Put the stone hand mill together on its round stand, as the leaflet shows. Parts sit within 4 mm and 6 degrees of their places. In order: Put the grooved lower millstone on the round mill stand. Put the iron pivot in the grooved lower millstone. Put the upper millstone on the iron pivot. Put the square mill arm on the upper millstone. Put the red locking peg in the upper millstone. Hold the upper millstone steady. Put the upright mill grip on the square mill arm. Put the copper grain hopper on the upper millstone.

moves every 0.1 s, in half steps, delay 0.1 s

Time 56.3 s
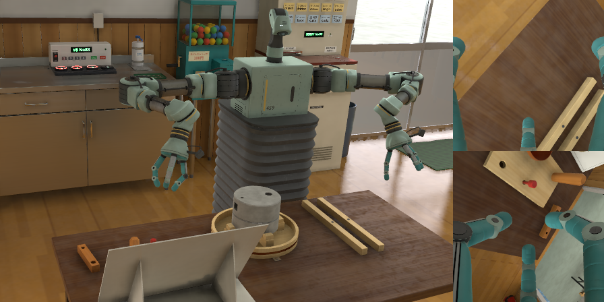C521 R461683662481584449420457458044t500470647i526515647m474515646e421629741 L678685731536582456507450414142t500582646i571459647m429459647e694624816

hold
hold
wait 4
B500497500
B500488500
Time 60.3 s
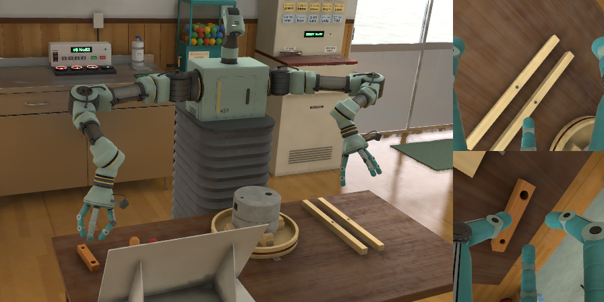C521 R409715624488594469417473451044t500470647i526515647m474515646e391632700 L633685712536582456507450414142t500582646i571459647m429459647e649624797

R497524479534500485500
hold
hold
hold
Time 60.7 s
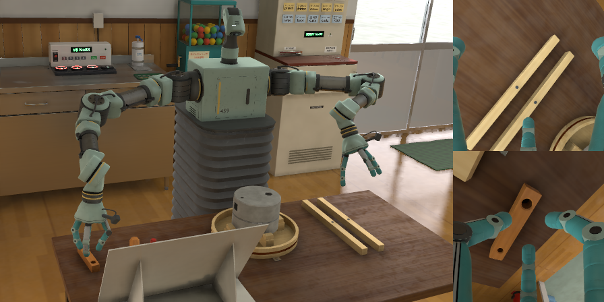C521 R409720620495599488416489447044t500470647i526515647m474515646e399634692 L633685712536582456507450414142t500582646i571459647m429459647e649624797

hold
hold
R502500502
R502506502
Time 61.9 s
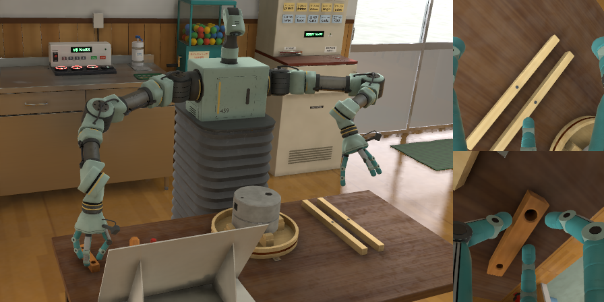C521 R409729620495599488416489447041t500472647i524514647m475515646e402638690 L633685712536582455507450414142t500582646i571459647m429459647e649624797

Rt500505500i495497500m504498500
Rt500501500i495497500m504498500
Rt500499500i500499500
Rm504497500
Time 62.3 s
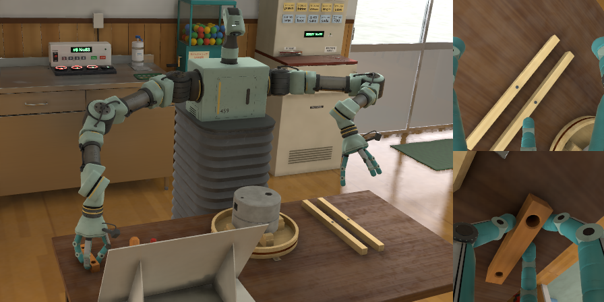C521 R409730621495599488415489448033t500475647i520512647m479513646e403639690 L633685712536582455507450414142t500582646i571459647m429459647e649624797

Rm504497500
Rm504497500
Rm504497500
Rm505496500
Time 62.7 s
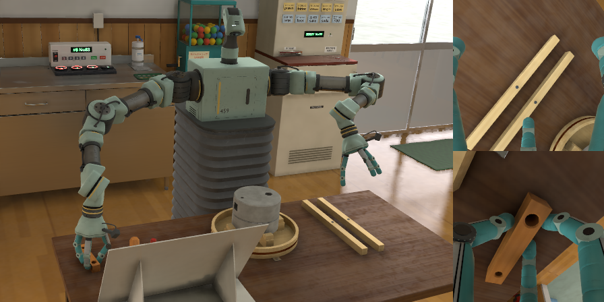C521 R409731621495599488416489448032t500473647i521512647m482511647e403639690 L633685712536582455507450414142t500582646i571459647m429459647e649624797

hold
Rm506496499
Rt500503499i496498499m504496498
Rt500509497i490495496m509493495
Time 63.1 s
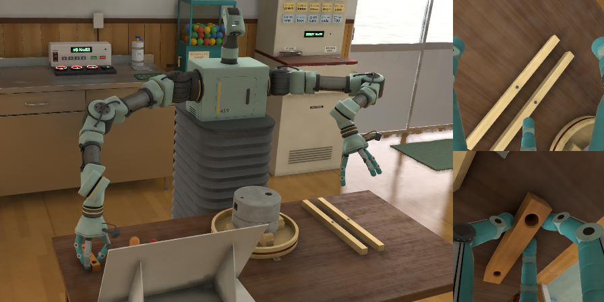C521 R409731621495599488416489448029t500473647i521512647m486510648e403639690 L633685712536582455507450414142t500582646i571459647m429459647e649624797

R500494502t500514494i485491492m513490491
R500490502t500516494i486491493m514489491
R500478502t500516494i492492496m510489493
R499466504t500515494i498493499m504489496
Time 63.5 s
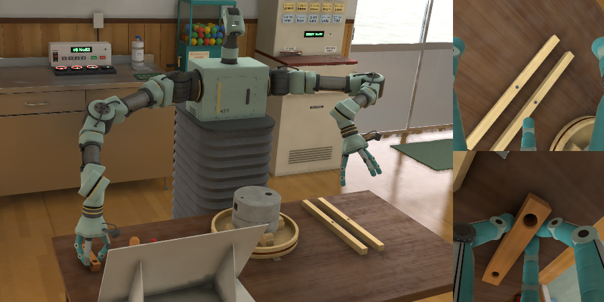C521 R409730620495599488416489448017t500474646i510509642m494509644e403639690 L633685712536582455507450414142t500582646i571459647m429459647e649624797

R505452507500502500500i500493499m502488496
R514442511500508498500i500492498m502487496
R532438520500518498500
R555438529501532496500i501492498m501486496
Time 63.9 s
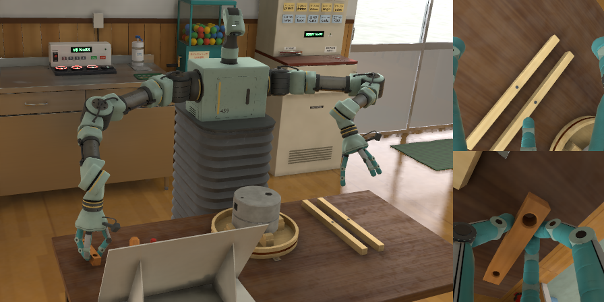C521 R410723621495599488414490449016t500474647i509508643m495508644e399634692 L633685712536582455507450414142t500582646i571459647m429459647e649624797

R577444542501546496500
R595450550501556494500i502492499m500486497
R606456557499562494500
R609462560500566492500t500517493i503492499m499486496
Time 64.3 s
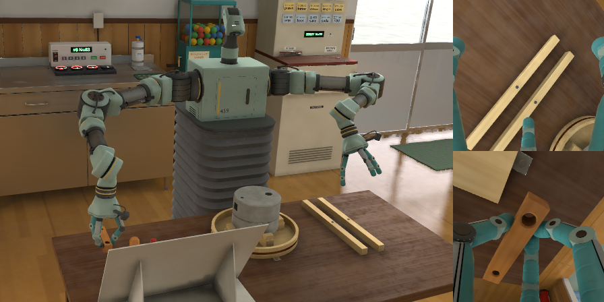C521 R422715627495599490404492472016t500473647i510508643m494508644e397630694 L633685712536582455507450414142t500582646i571459647m429459647e649624797

R613472563500568492500
R615480563500568492500
R617488563502568492500i503491499m498486497
R615494563502568492500e536502469
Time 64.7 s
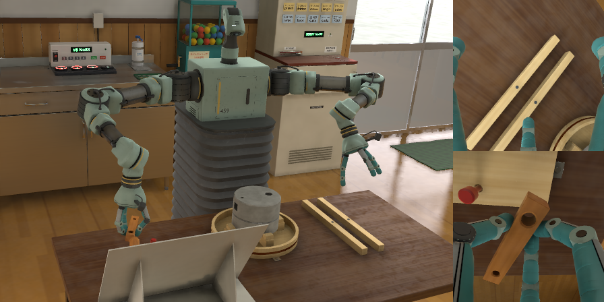C521 R440711637495599491400496509016t500473647i510507643m494508644e399629692 L633685712536582455507450414142t500582646i571459647m429459647e649624797

R615494561502568492500e543502465
R615494563500568492500e547506464
R615490563500568492500e552506461
R615486563500568492500
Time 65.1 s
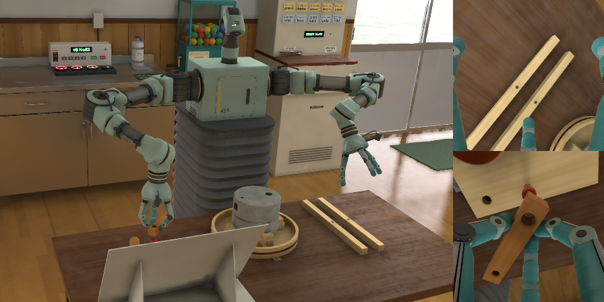C521 R459710647496600493411500545016t500473647i510507643m494507644e405630687 L633685712536582456507450414142t500582646i571459647m429459647e649623797

R613478561500568492500
R613470561502568492500
R608468559502566492500
R598468555502560492500
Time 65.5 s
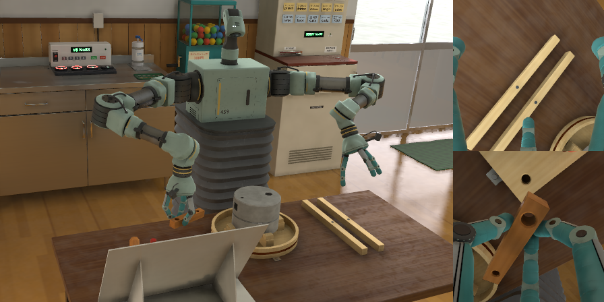C521 R478707657498600494434503575016t500473647i510507643m494507644e415631681 L633685712536582456507450414142t500582646i571459647m429459647e649624797

R580474545499550494500
R558480534499536496500
R534488522500522498500
R516492512
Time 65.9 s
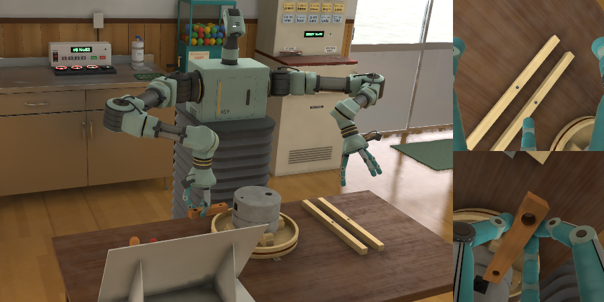C521 R491703664499600494457505590017t500473647i510507643m494507644e423632677 L633686712536582455507450414142t500582646i571459647m429459647e649624797

hold
hold
hold
hold
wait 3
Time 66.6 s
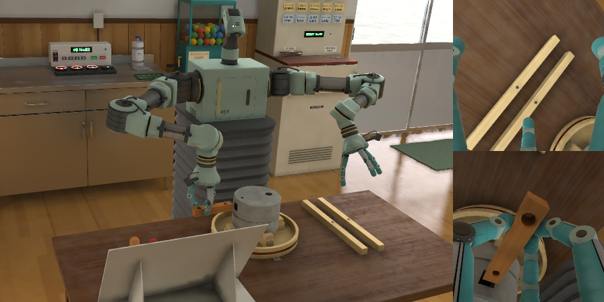C521 R492703664499600495459505591017t500473647i510507643m494507644e423632677 L633685712536582455507450414142t500582646i571459647m429459647e649624797

R498498500
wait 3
R499498504498502500500
R501498504
R505498505498502502500
R507498506498502502500
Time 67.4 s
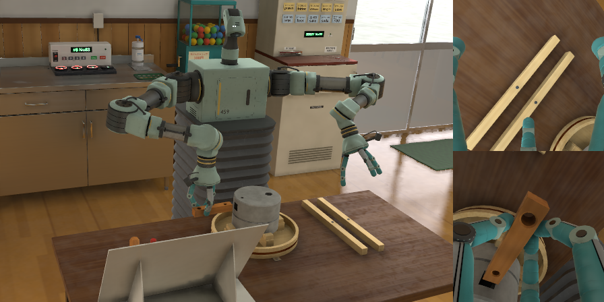C521 R492703665499600494460505591017t500473647i510507643m494507644e424632676 L633685712536582455507450414142t500582646i571459647m429459647e649624797

R507500506
R505500505498502502500
hold
hold
